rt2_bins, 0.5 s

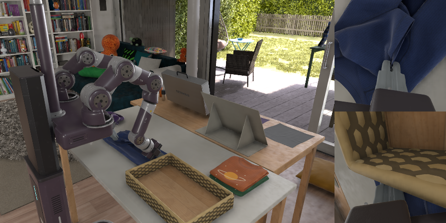R 387 -212 828, 67 -4 -74, -74 -2 -67, 2. L 296 128 838, 44 -11 -89, -80 -50 -33, 2. Base. Camera -378 -1197 1602, 58 72 -38, 78 -63 0

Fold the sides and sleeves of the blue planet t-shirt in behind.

0 127 128 127 128 127 128 242 125 127 125 127 133 128 255 128 128 128
